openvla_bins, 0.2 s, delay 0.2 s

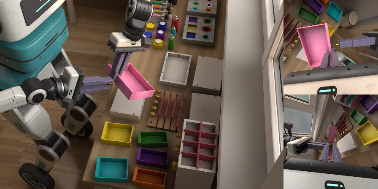R -115 -38 1176, 75 -11 65, -35 77 54, 15. L -92 -61 1221, -35 77 54, -75 11 -65, 9. Base. Camera 1090, 0 -65 -76

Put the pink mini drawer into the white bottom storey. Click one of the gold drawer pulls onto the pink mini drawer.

130 128 129 128 128 128 0 128 128 128 128 128 128 0 128 128 128
